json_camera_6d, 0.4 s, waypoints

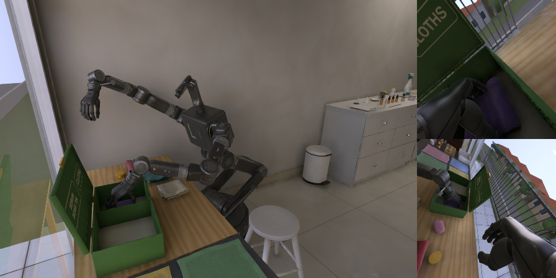R -599 -115 1318, 2 94 35, -10 35 -93, 28, tips 15 26 124, 21 68 126, 4 68 125, -13 69 122, -28 71 109. L -394 307 1142, 1 94 35, 93 -14 35, 87, tips 16 6 123, 21 -96 125, 4 -96 125, -12 -95 121, -27 -90 109. Base. Camera 1419, -1 -94 -35
{"right": {"position": [-0.599, -0.115, 1.318], "rotation": [0.995, 0.018, -0.097, -0.097, 0.352, -0.931], "gripper": 0.028, "thumb": [0.015, 0.026, 0.124], "index": [0.021, 0.068, 0.126], "middle": [0.004, 0.068, 0.125], "ring": [-0.013, 0.069, 0.122], "little": [-0.028, 0.071, 0.109]}, "left": {"position": [-0.394, 0.307, 1.142], "rotation": [-0.374, -0.320, 0.870, 0.927, -0.140, 0.347], "gripper": 0.087, "thumb": [0.016, 0.006, 0.123], "index": [0.021, -0.096, 0.125], "middle": [0.004, -0.096, 0.125], "ring": [-0.012, -0.095, 0.121], "little": [-0.027, -0.090, 0.109]}, "base": [0.000, 0.000, 0.000]}

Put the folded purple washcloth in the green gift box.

{"right": {"position": [-0.600, -0.115, 1.317], "rotation": [0.995, 0.018, -0.097, -0.097, 0.352, -0.931], "gripper": 0.028, "thumb": [0.015, 0.025, 0.124], "index": [0.021, 0.068, 0.126], "middle": [0.004, 0.068, 0.125], "ring": [-0.013, 0.069, 0.122], "little": [-0.028, 0.071, 0.109]}, "left": {"position": [-0.394, 0.281, 1.131], "rotation": [-0.374, -0.322, 0.870, 0.927, -0.146, 0.345], "gripper": 0.034, "thumb": [0.017, -0.032, 0.123], "index": [0.021, -0.075, 0.126], "middle": [0.004, -0.084, 0.125], "ring": [-0.012, -0.087, 0.122], "little": [-0.028, -0.089, 0.109]}, "base": [0.000, 0.000, 0.000]}
